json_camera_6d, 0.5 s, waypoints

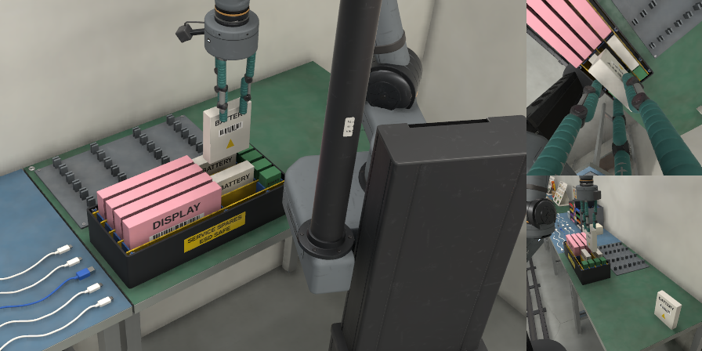R -67 -135 1604, -5 76 64, -60 -54 59, 38. Base. Camera 1187, 6 -77 -64
{"arm": {"position": [-0.067, -0.135, 1.604], "rotation": [-0.797, 0.358, -0.486, -0.602, -0.536, 0.592], "gripper": 0.038}, "base": [0.000, 0.000, 0.000]}

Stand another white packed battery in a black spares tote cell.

{"arm": {"position": [-0.077, -0.073, 1.649], "rotation": [-0.797, 0.353, -0.491, -0.602, -0.537, 0.591], "gripper": 0.028}, "base": [0.000, 0.000, 0.000]}
